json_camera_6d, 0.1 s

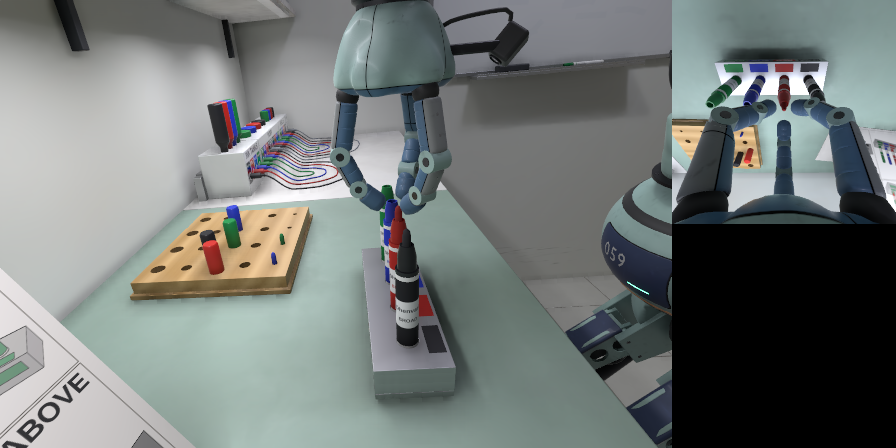R 56 -28 325, 10 91 41, -52 40 -75, 21, tips 0 -19 146, 16 9 146, -16 9 146. Base. Camera 277, -9 -91 -41
{"arm": {"position": [0.056, -0.028, 0.325], "rotation": [0.847, 0.145, -0.511, -0.523, 0.399, -0.753], "gripper": 0.021, "thumb": [0.000, -0.019, 0.146], "index": [0.016, 0.009, 0.146], "middle": [-0.016, 0.009, 0.146]}, "base": [0.000, 0.000, 0.000]}

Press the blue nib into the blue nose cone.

{"arm": {"position": [0.038, -0.047, 0.331], "rotation": [0.847, 0.145, -0.512, -0.523, 0.399, -0.753], "gripper": 0.022, "thumb": [0.000, -0.019, 0.147], "index": [0.016, 0.009, 0.147], "middle": [-0.016, 0.010, 0.147]}, "base": [0.000, 0.000, 0.000]}
